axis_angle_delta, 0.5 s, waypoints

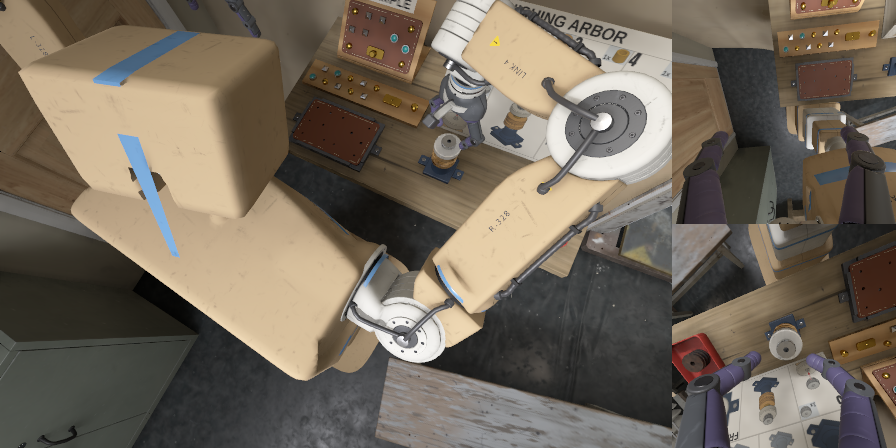R 385 -176 188, 0 0 -100, 34 94 0, 52, tips 0 -35 146, 0 34 146. L 309 269 358, 0 0 -100, 0 -100 0, 126, tips 0 75 146, 0 -74 147. Base. Camera -3 -257 848, 16 26 -95, 53 -84 -14

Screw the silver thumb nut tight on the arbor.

right position: -5.0 -0.4 3.9; rotation: -0.05 0.08 1.00 0.5; gripper: 7.2; thumb: 0.0 -1.0 0.0; index: 0.0 1.0 0.0
left position: 0.0 0.0 0.0; rotation: 0.16 -0.97 0.17 0.1
base: 0.0 0.0 0.0
